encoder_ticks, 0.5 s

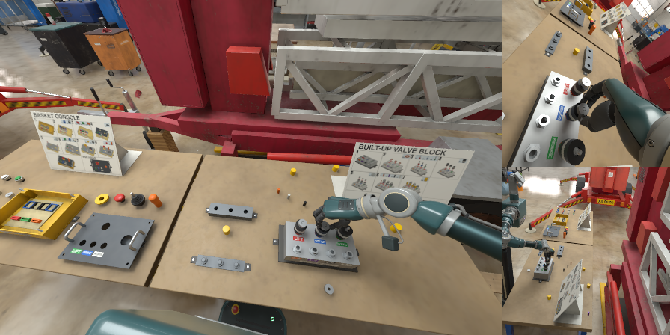R joints 80 75 -104 116 109 -43 -53, 396 -192 147, -2 2 -100, 19 98 1, 19, tips 14 30 124, 23 65 125, 6 63 125, -9 41 57, -21 40 52. Torso joints 829. Base. Camera 129 9 698, 64 13 -76, 19 -98 0
2954,2905,865,3372,3284,1560,1439,19,14,30,124,23,65,125,6,63,125,-9,41,57,-21,40,52,829,0,0,2048

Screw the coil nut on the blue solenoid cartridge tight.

2980,2929,819,3410,3199,1637,1590,18,14,30,124,23,66,125,6,64,125,-9,41,57,-21,41,52,830,0,0,2048
